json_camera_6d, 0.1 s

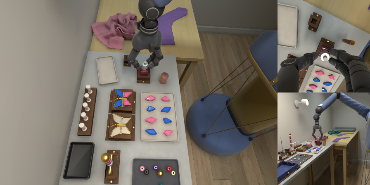R 23 -123 700, -5 48 87, 94 -26 20, 32, tips 0 -28 176, 15 26 178, -15 26 178. Camera 637, 6 -49 -87
{"arm": {"position": [0.023, -0.123, 0.700], "rotation": [-0.328, -0.835, 0.443, 0.943, -0.263, 0.202], "gripper": 0.032, "thumb": [0.000, -0.028, 0.176], "index": [0.015, 0.026, 0.178], "middle": [-0.015, 0.026, 0.178]}}

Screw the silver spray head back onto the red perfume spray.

{"arm": {"position": [0.025, -0.122, 0.700], "rotation": [-0.707, -0.637, 0.307, 0.705, -0.602, 0.375], "gripper": 0.029, "thumb": [0.000, -0.025, 0.176], "index": [0.015, 0.023, 0.178], "middle": [-0.015, 0.024, 0.177]}}
